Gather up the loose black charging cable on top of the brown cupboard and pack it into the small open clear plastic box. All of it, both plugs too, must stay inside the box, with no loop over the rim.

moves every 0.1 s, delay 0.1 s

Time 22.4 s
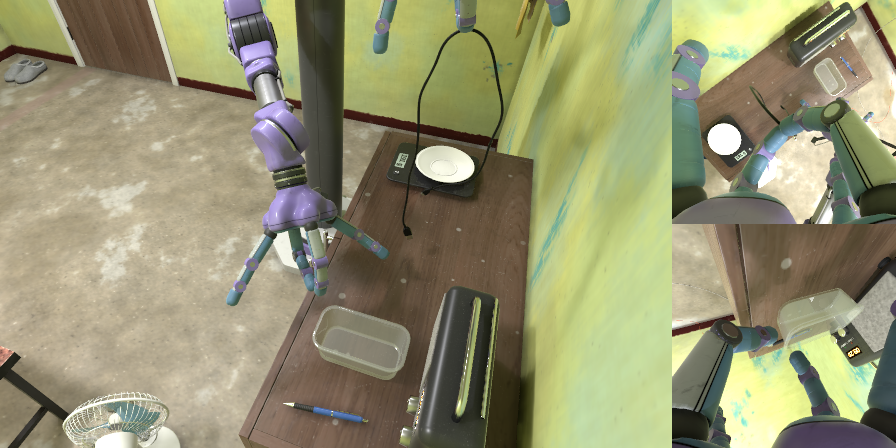C547 R494658360522572435533431435028t500476679i646500657m500524679r354500657 L546558394516592465479469407000t500507664i615500677m499492664r384500677

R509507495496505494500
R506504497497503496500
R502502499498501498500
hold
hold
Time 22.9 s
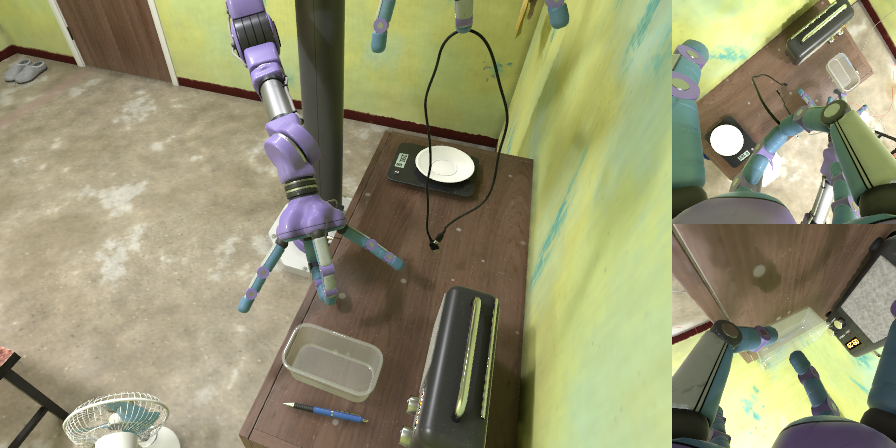C547 R498661358524566429521425438028t500476679i646500657m500524679r354500657 L545558394515593466476470408000t500507664i615500677m499492664r384500677

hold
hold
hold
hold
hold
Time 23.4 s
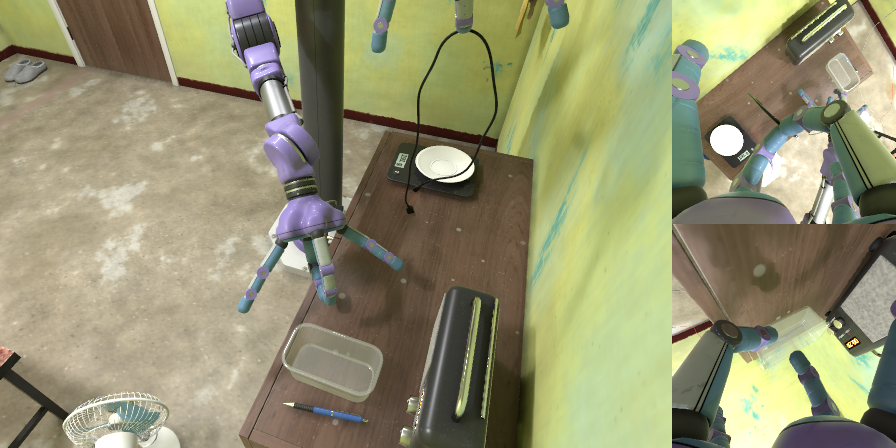C547 R498661358524566428521425438028t500476679i646500657m500524679r354500657 L545558394515593466476470408000t500507664i615500677m499492664r384500677

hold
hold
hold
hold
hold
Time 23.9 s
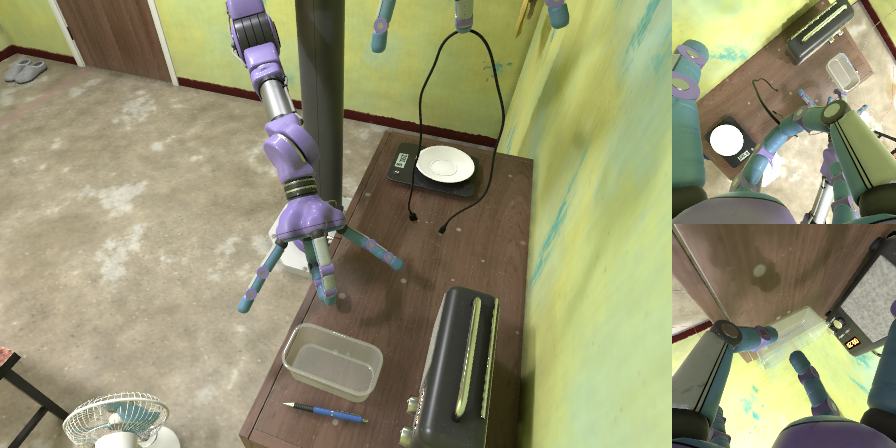C547 R498661358524566428521425438028t500476679i646500657m500524679r354500657 L545558394515593466476470408000t500507664i615500677m499492664r384500677

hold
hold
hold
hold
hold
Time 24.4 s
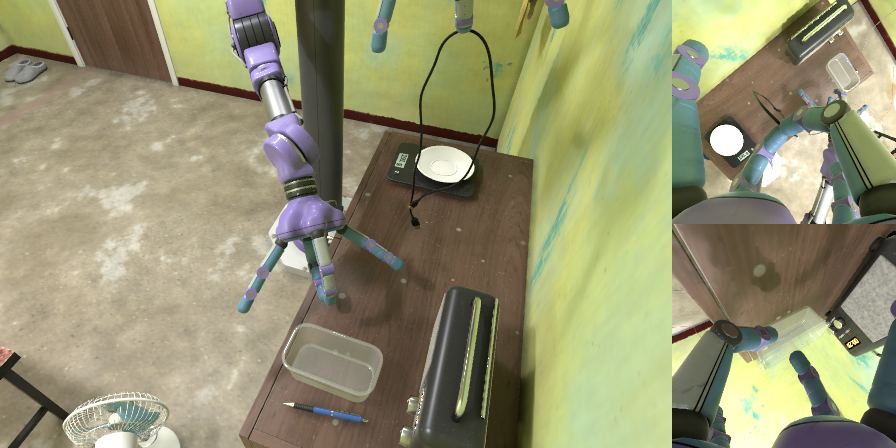C547 R498661358524566428521425438028t500476679i646500657m500524679r354500657 L545558394515593466476470408000t500507664i615500677m499492664r384500677

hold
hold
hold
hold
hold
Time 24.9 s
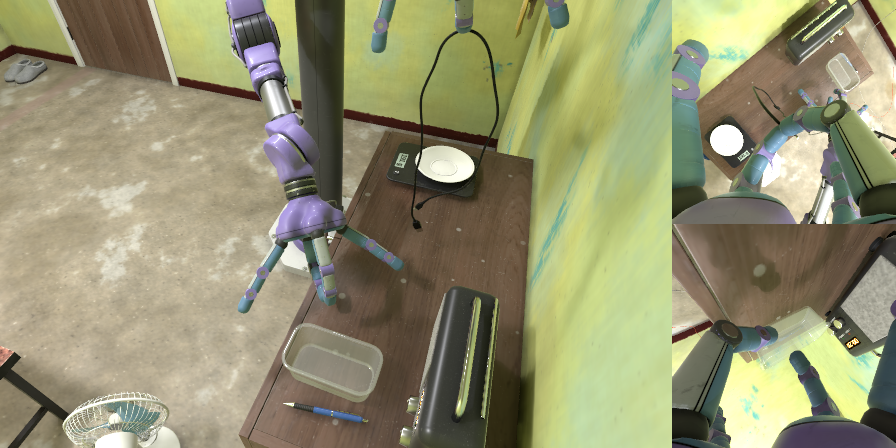C547 R498661358524566428521425438028t500476679i646500657m500524679r354500657 L545558394515593466476470408000t500507664i615500677m499492664r384500677

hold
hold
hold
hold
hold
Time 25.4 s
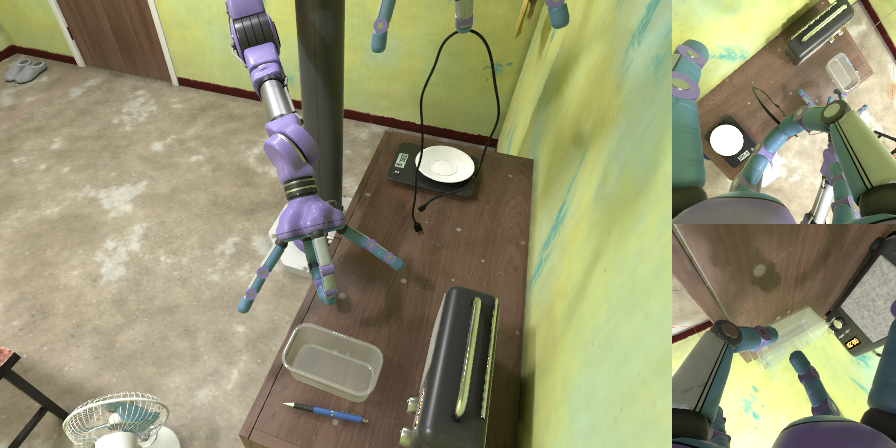C547 R498661358524566428521425438028t500476679i646500657m500524679r354500657 L545558394515593466476470408000t500507664i615500677m499492664r384500677

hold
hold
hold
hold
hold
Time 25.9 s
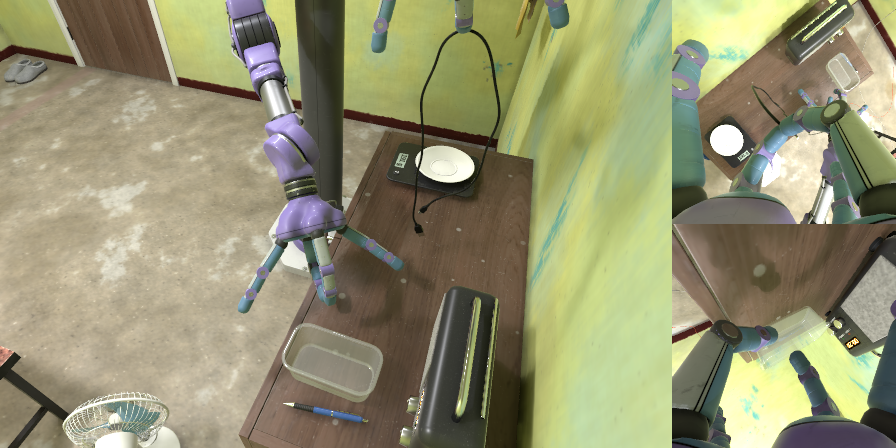C547 R498661358524566428521425438028t500476679i646500657m500524679r354500657 L545558394515593466476470408000t500507664i615500677m499492664r384500677

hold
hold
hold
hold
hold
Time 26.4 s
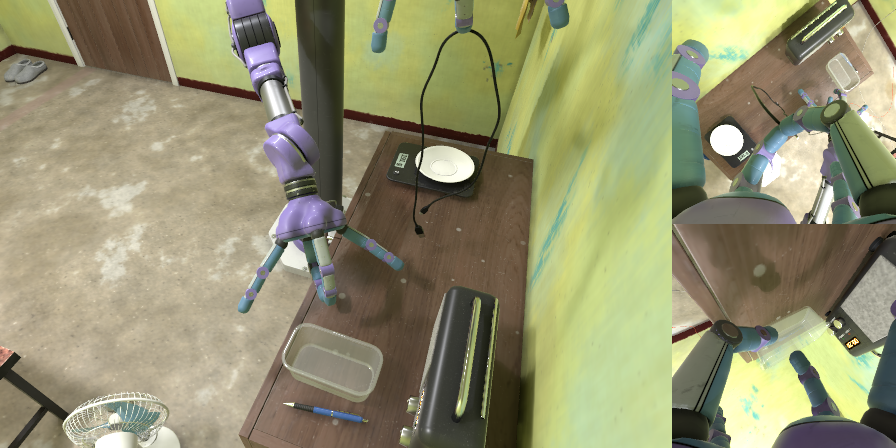C547 R498661358524566428521425438028t500476679i646500657m500524679r354500657 L545558394515593466476470408000t500507664i615500677m499492664r384500677

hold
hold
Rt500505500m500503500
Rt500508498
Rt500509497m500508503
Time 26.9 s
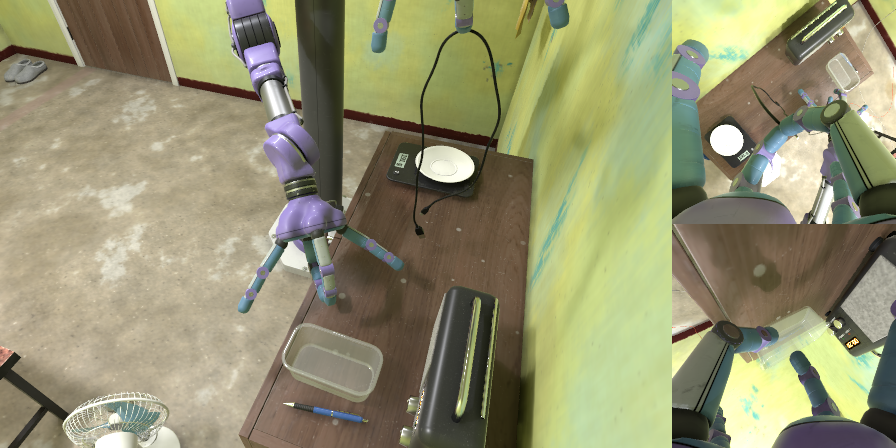C547 R498661358524566428521425438027t500479679i646500657m500525679r354500657 L545558394515593466476470408000t500507664i615500677m499492664r384500677

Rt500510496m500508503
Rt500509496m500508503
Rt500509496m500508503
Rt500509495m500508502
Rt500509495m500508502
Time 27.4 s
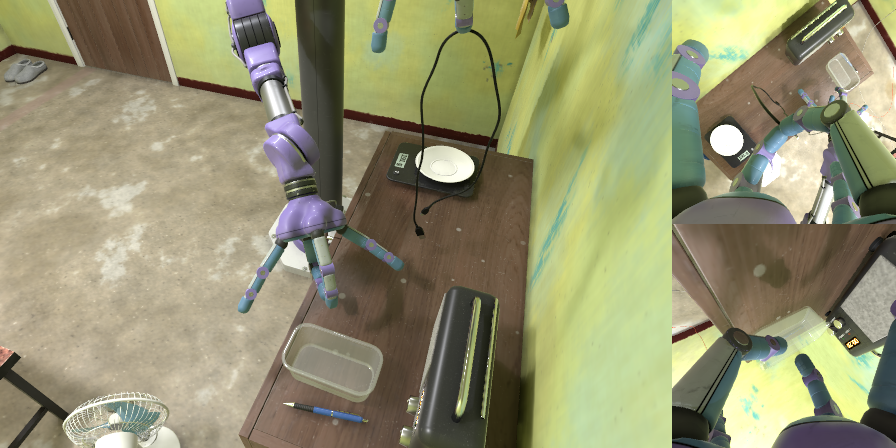C547 R498661358524566428521425438023t500493673i646500657m500536683r354500657 L545558394515593466476470408000t500507664i615500677m499492664r384500677

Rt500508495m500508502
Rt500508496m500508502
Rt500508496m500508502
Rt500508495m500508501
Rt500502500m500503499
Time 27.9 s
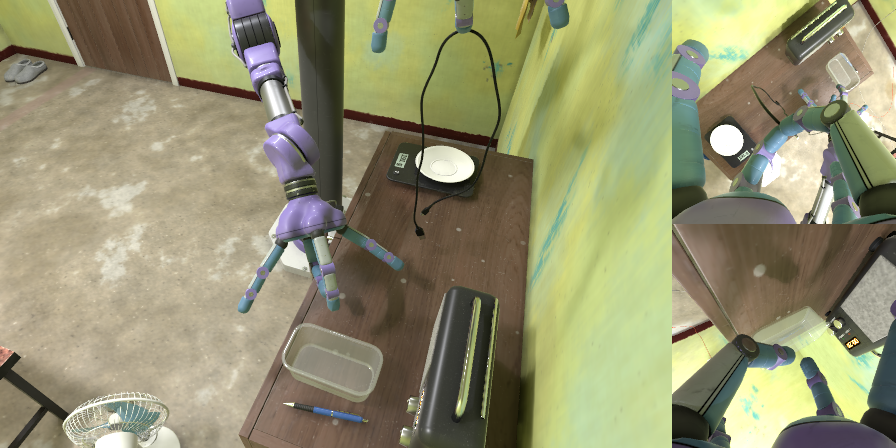C547 R498661358524566428521425438022t500507666i646500657m500548686r354500657 L545558394515593466476470408000t500507664i615500677m499492664r384500677

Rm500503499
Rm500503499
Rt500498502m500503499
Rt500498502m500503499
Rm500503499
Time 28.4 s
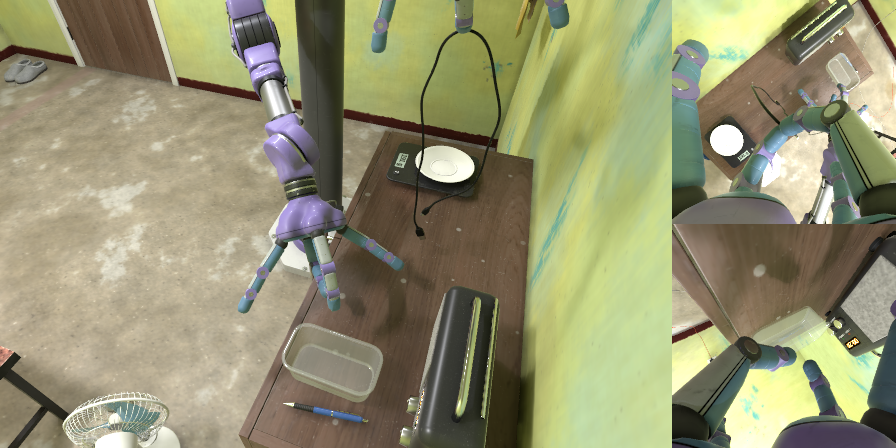C547 R498661358524566428521425438026t500507667i646500657m500552685r354500657 L545558394515593466476470408000t500507664i615500677m499492664r384500677

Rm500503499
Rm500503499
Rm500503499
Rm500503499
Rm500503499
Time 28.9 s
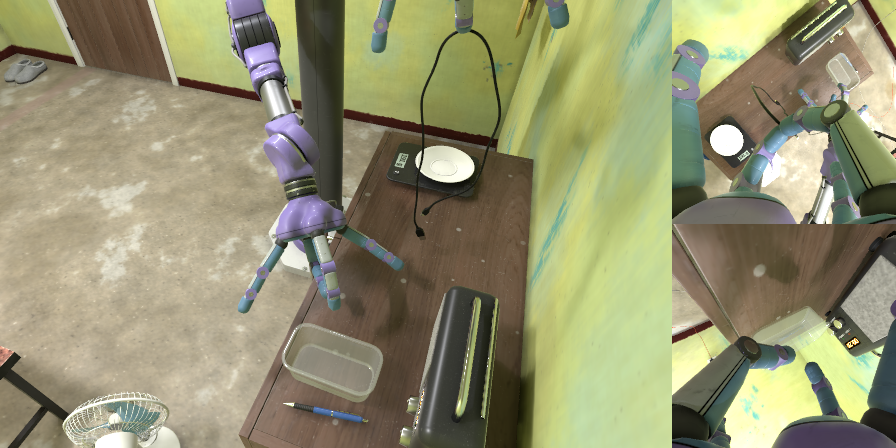C547 R498661358524566428521425438031t500506668i646500657m500557683r354500657 L545558394515593466476470408000t500507664i615500677m499492664r384500677

Rm500503499
Rm500503499
R499501500m500503499
R495504498501501500500m500503499
R490507497501502500500m500503499
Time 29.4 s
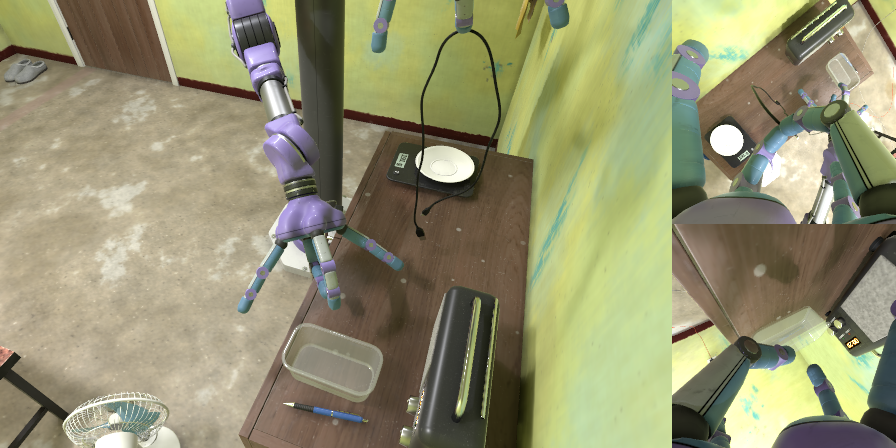C547 R498661358524566429521425438036t500506668i646500657m500561682r354500657 L545558394515593466476470408000t500507664i615500677m499492664r384500677

R485510495501502500500m500503499
R482514495501502500500m500503499
R481514494501503500500m500503499
R482513495502503501500m500503499
R487509496m500504499
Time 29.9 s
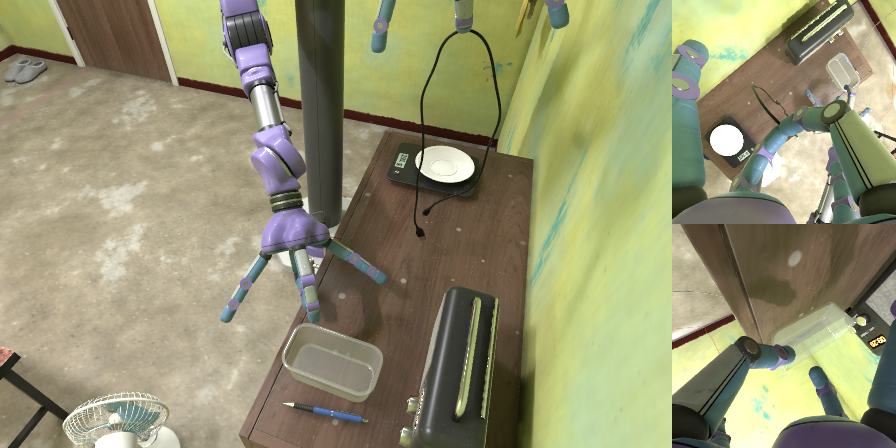C547 R489668355520567429518426435040t500506668i646500657m500565680r354500657 L545558394515593466476470408000t500507664i615500677m499492664r384500677

R490507497501501500500m500504499
R494504498
hold
Rm500501500
hold
hold
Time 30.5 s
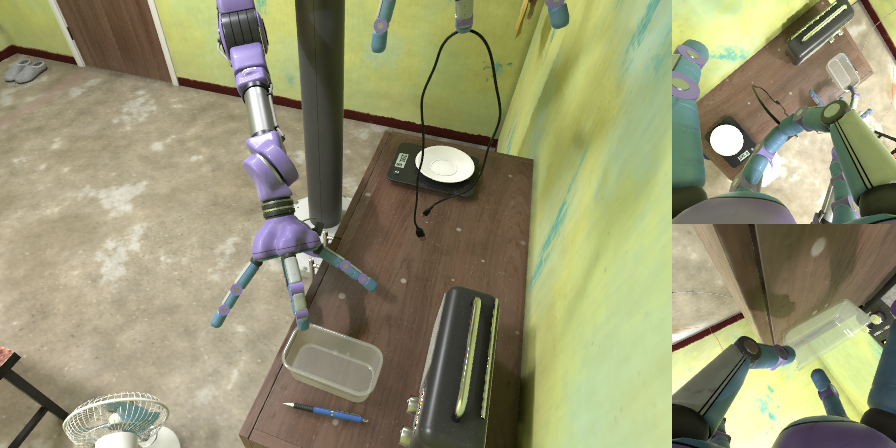C547 R485670354519568429517427434044t500506668i646500657m500569679r354500657 L545558394515593466476470408000t500507664i615500677m499492664r384500677

R502504496499500500500
R503507494498500500500
R502509495
R500509499
R499508501
